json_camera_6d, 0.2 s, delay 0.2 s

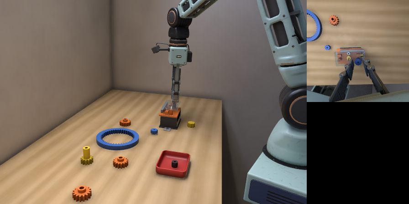R 82 -27 1044, -3 95 31, -1 -31 95, 32. Base. Camera 397, 3 -95 -31
{"arm": {"position": [0.082, -0.027, 1.044], "rotation": [-0.999, -0.029, -0.016, -0.006, -0.308, 0.951], "gripper": 0.032}, "base": [0.000, 0.000, 0.000]}

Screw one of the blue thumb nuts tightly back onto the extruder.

{"arm": {"position": [0.082, -0.027, 1.044], "rotation": [-0.617, 0.223, -0.755, -0.786, -0.213, 0.580], "gripper": 0.032}, "base": [0.000, 0.000, 0.000]}
